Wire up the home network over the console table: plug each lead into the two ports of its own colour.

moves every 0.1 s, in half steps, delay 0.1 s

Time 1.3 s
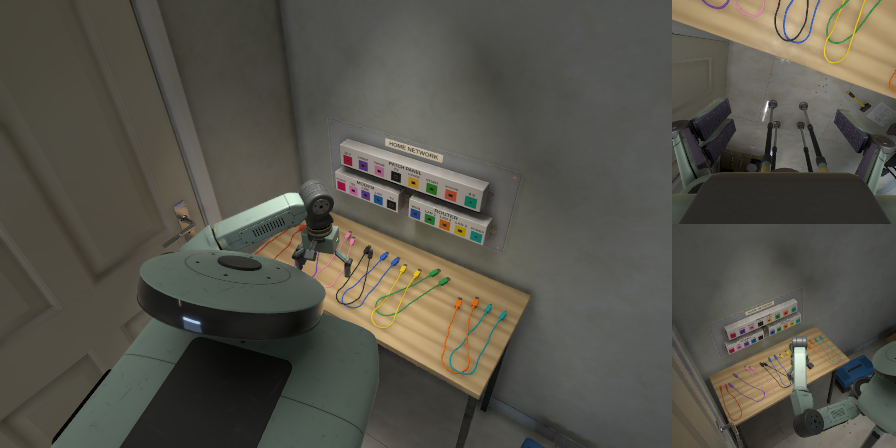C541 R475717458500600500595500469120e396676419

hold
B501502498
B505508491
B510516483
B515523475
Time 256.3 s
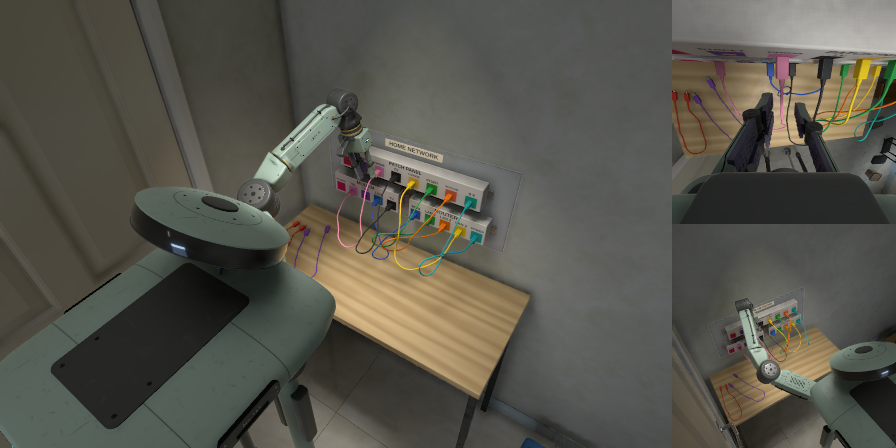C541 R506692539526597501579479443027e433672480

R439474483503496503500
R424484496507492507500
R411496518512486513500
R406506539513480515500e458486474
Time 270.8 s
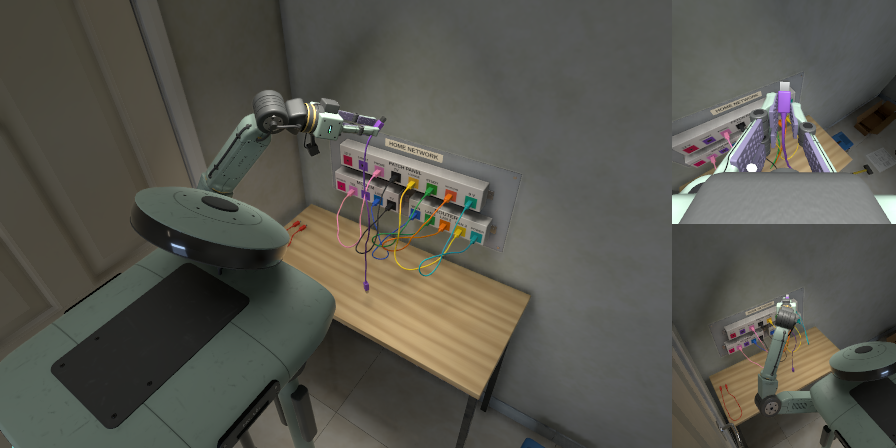C541 R511631484586540532535500406015e401677466

R512588492492500518500e491516502
R487596512489490523500e481512490
R462604529486482529500e471510480
R444606542483474532500e466506471
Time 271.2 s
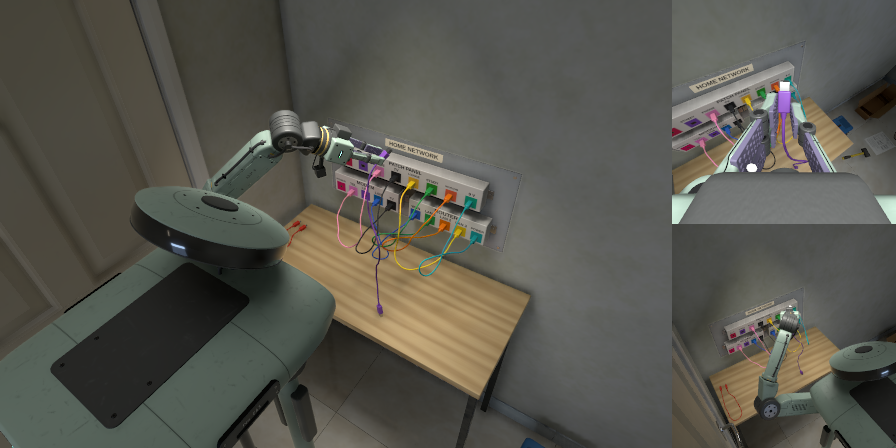C541 R509652486576556533540499409015e397680465

R434604549481470530500e465504467
R428602554480466529500e466504468
R425598554479468527500e472504472
R422596554479468527500e476502473
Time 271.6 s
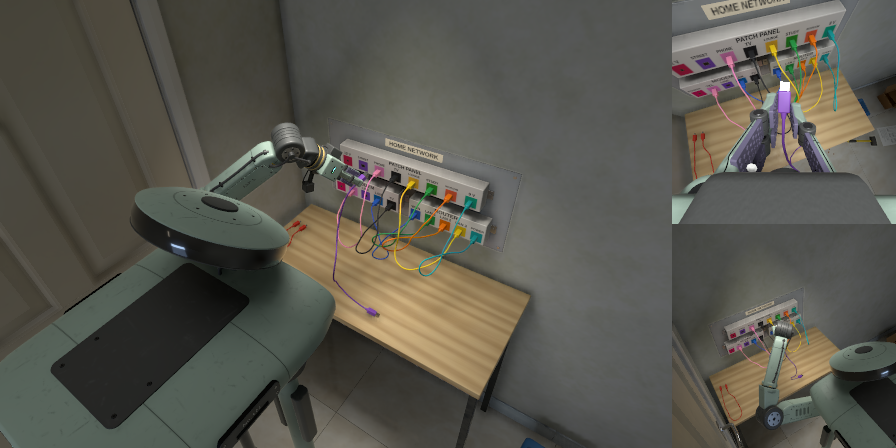C541 R494674497554575538561497420015e390682458

R422594554479470527500e480502478
R426592555479470524500e487500485
R446592559482474522500e499500499
R470590565486478520500e513500515
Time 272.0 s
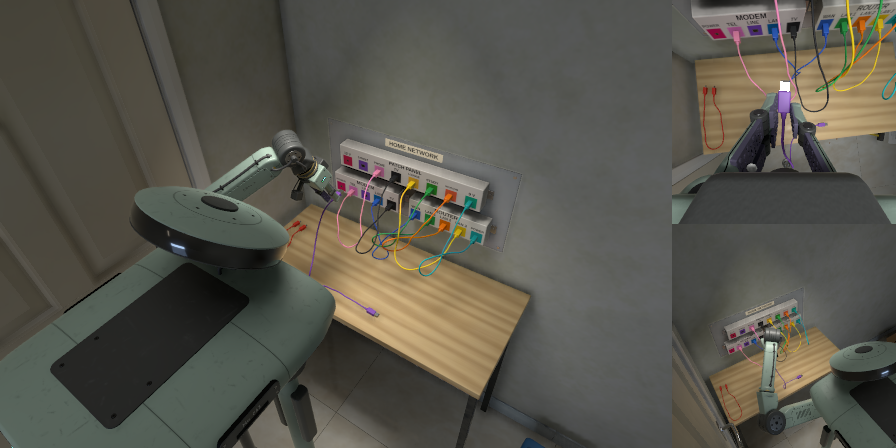C541 R480692508534587535575497434015e387683455

R499592574486486518500e531504537
R524588575488492514500e545508553
R541582579490496509500e555512561
R548574578493500507500e560516561
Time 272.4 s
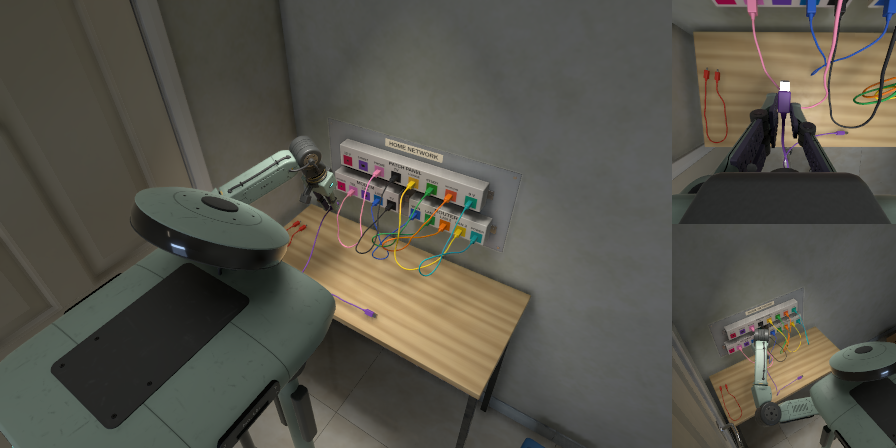C541 R482714525519594527581500442015e396685466

R551560575496500504500e561516556
R551544569
R550530565
R548522559
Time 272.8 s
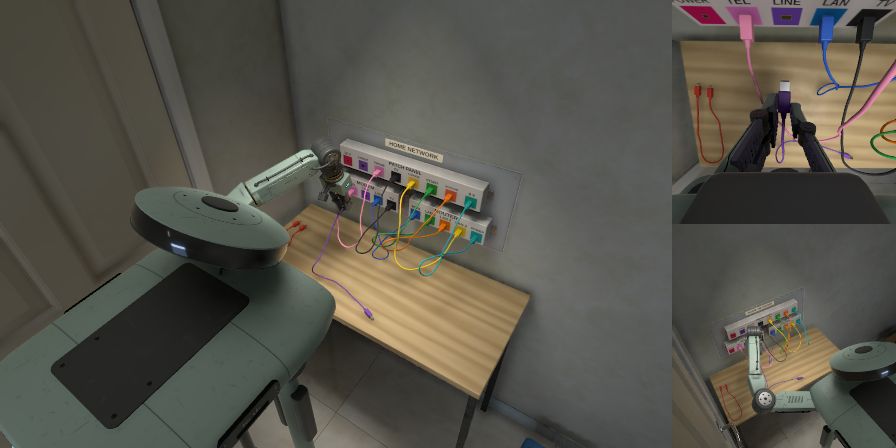C541 R492725540517596524581500442015e409689477

R544518555e552506531
R539514546
R529506533
R519504521
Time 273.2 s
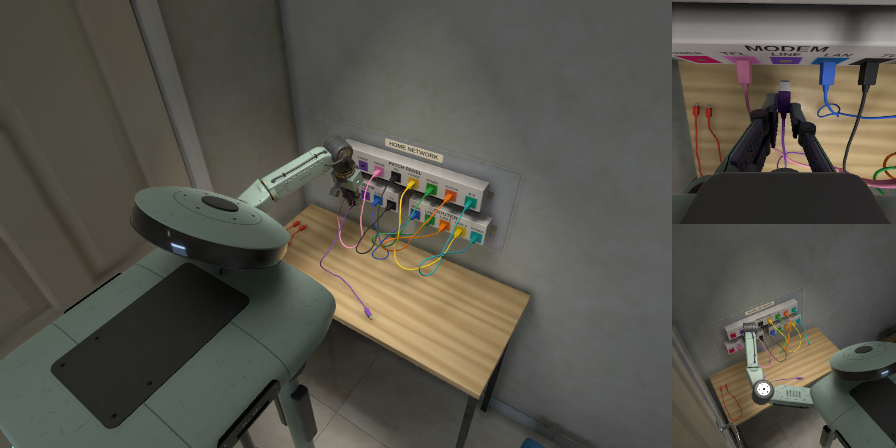C541 R499728550517596524581500442015e418690482

R509500510500500500500
hold
hold
hold
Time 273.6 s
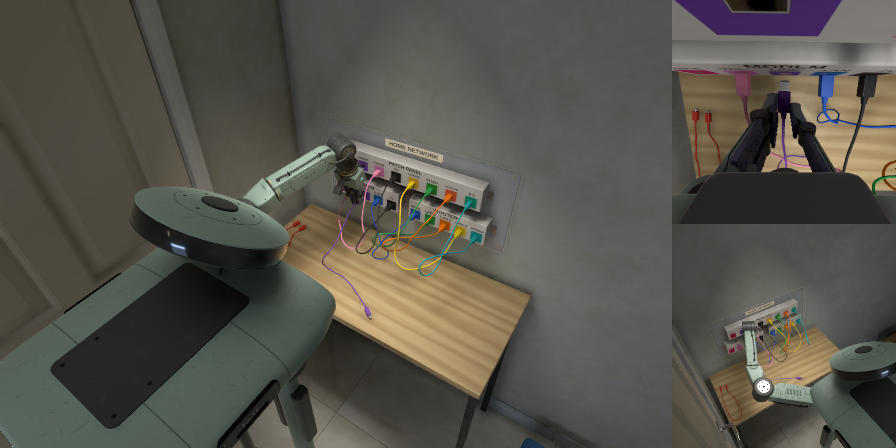C541 R500729551517596524581500442015e420691483

R504500504
R508500509500498500500
R511500512
R511498512501498499500
R505498509
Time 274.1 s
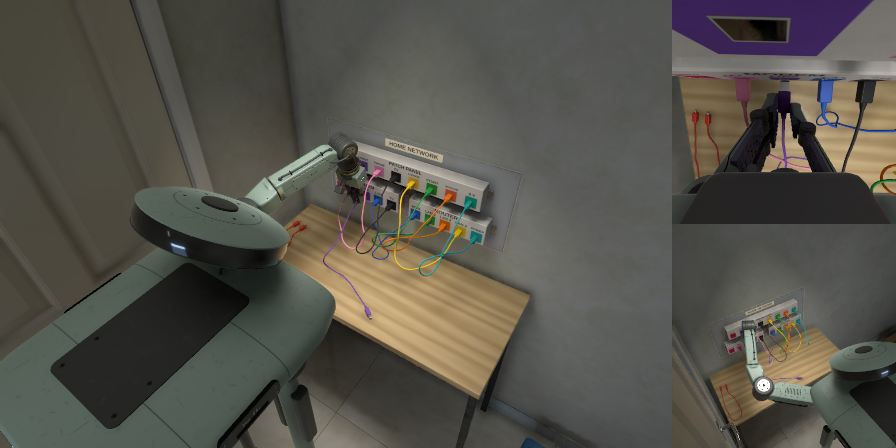C541 R501729553517596524582500443015e422691484

R504500504
hold
hold
R504500504
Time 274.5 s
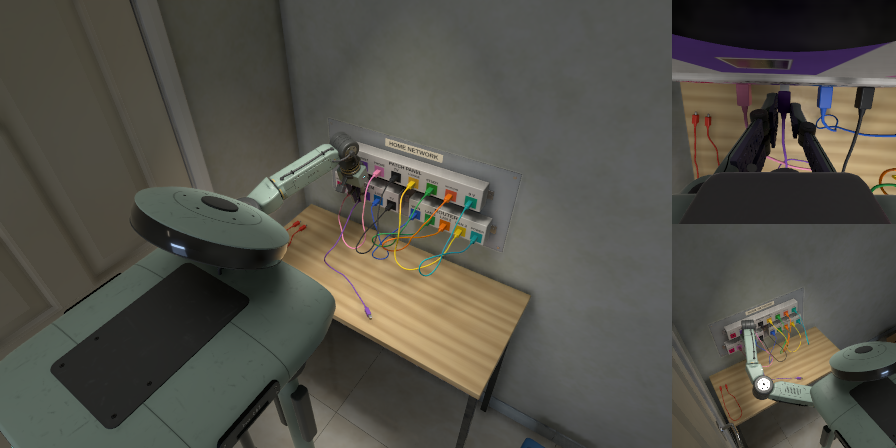C541 R502728554517595525582500443015e423691484

R508500509
R511500512
R511500512503500497500
R511500512
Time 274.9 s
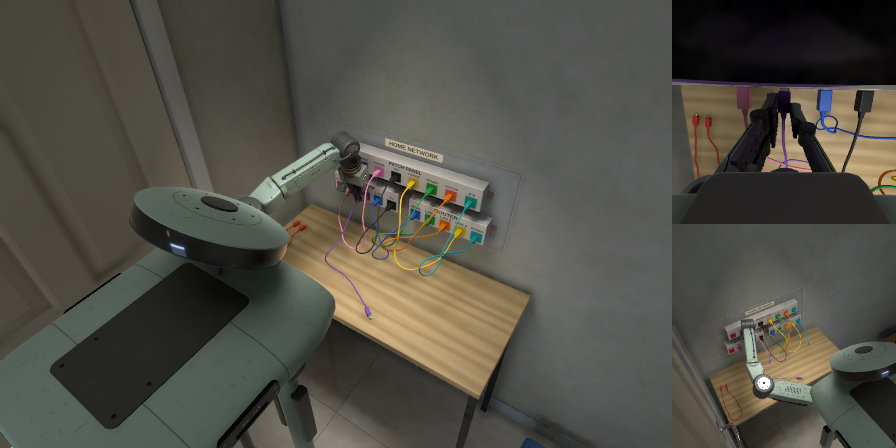C541 R503728556517596524582500443015e425691485

R511500512504502496500
hold
R511500512
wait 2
R505500506503500497500
R501500501501500499512e497490497
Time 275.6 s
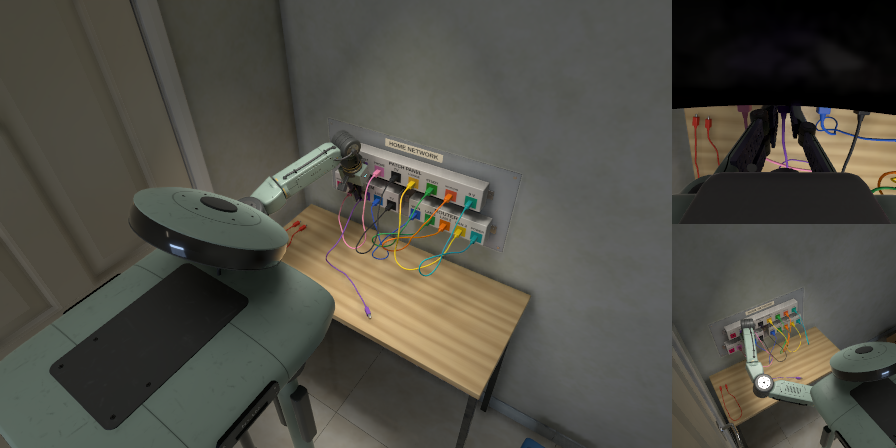C541 R503728556517596524582500443015e425691485

R500500500500500500500e497492497
hold
hold
R497500503
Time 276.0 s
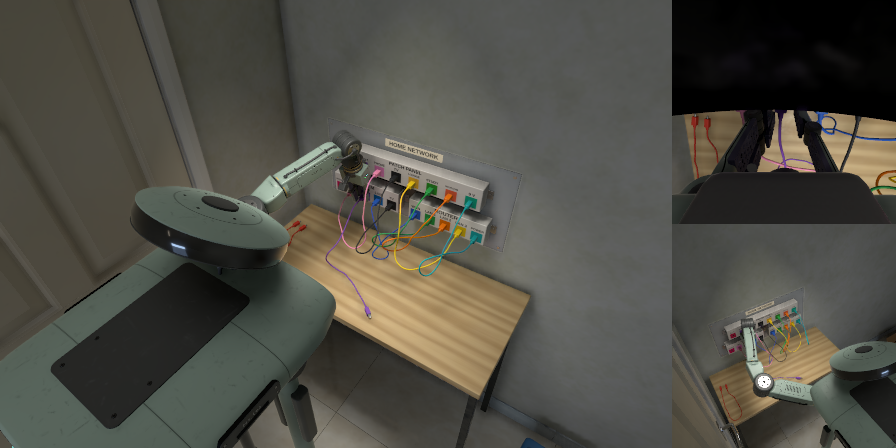C541 R504728555517596523582500443027e425690485

R496494498
R495488494
R489478488
R487468482
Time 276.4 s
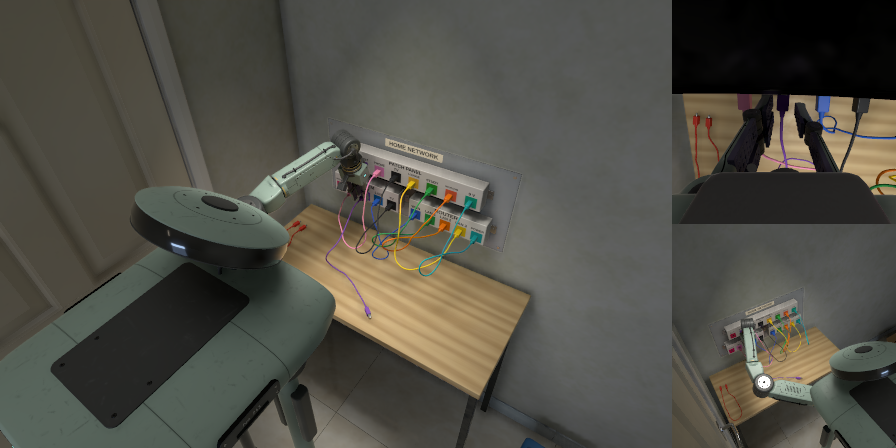C541 R503727555517596524582500443027e424689484

R484456476
R482448474
R479438473e483466481
R479432471e486462478
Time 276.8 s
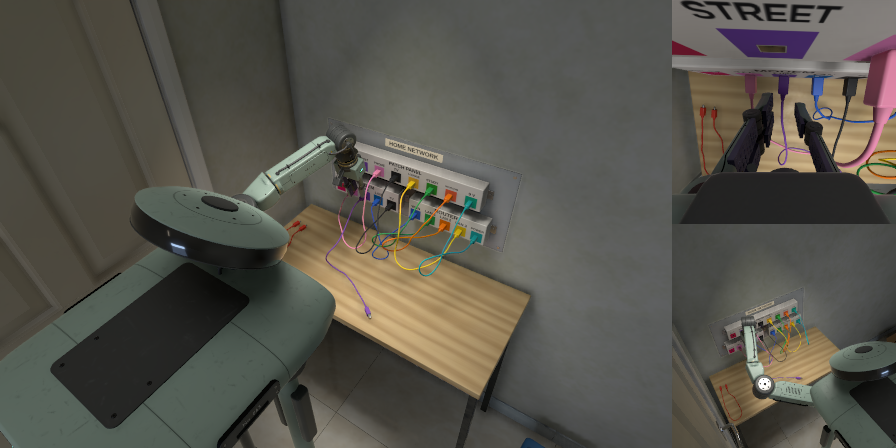C541 R499718550517596524582500443027e421686482

R478422469e488460478
R478420469e493462480
R482424474e497464481
R483436478e499470484
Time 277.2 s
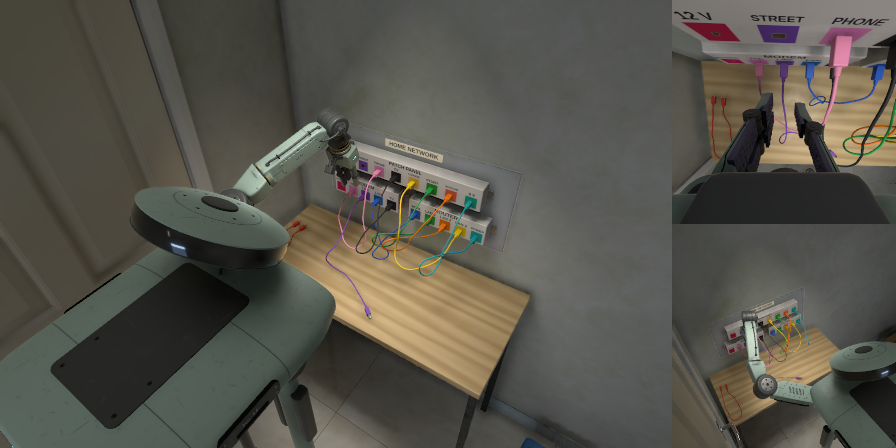C541 R494700543517595524582500443027e418676476

R488456484e501478489
R493472490
R497488497
hold
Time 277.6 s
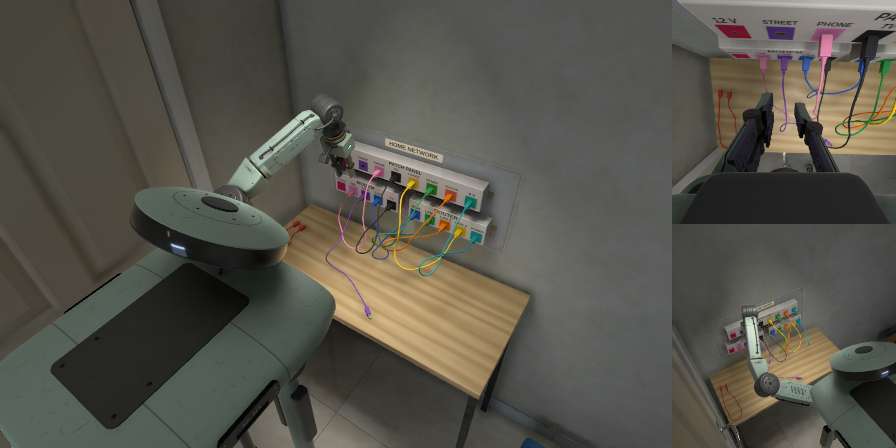C541 R492691540517596524582500443027e418672475

hold
R500500500
B499500500
B491502500
B476505500
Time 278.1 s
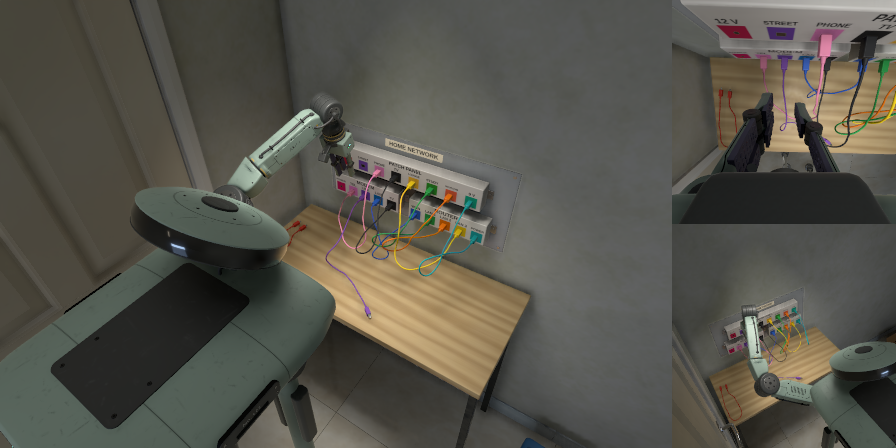C541 R492691540517596524582500443027e418672475

B461508500
B453510501
B455510501
B465508500
